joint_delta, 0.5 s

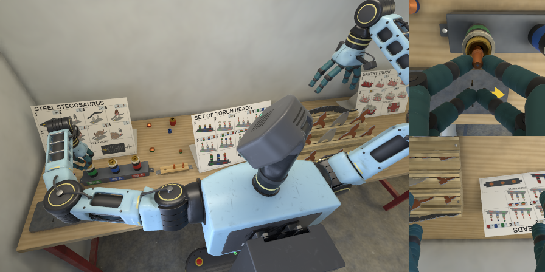R joints 7 139 24 86 144 -116 -72, 328 -341 532, 0 0 -100, 0 100 0, 112, tips 19 -66 131, 19 66 131, -19 66 131, -19 -66 131. L joints 70 80 -68 71 -94 91 -100, 438 585 151, 0 1 -100, 0 -100 -1, 5, tips 19 11 130, 19 -10 130, -19 -7 129, -19 6 129. Torso joints 776. Base. Camera -176 232 922, 65 -18 -74, -21 -98 5

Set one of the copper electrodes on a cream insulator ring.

L490499496497503485498495t500495498i500507497m500503498r500497498 B500500500
